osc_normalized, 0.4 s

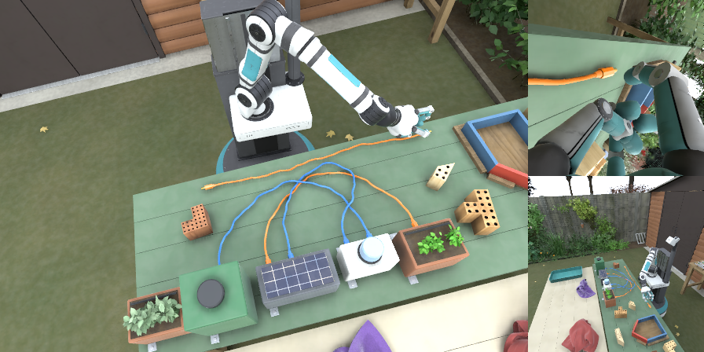R 379 530 58, -6 77 -64, 55 56 62, 41, tips 0 30 96, 27 -9 147, 16 22 108, -17 23 146, 16 4 113. Base. Camera 986 -9 1028, -48 -1 -88, 16 98 -10

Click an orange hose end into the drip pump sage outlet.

[0.007, 0.052, -0.248, -0.001, 0.001, -0.040, 0.50, 0.000, 0.000, 0.000, 0.000, 0.000, 0.000, 0.000, 0.000, 0.000, 0.000, 0.000, 0.000, 0.000, 0.000, 0.000, 0.000, 0.000, 0.000]
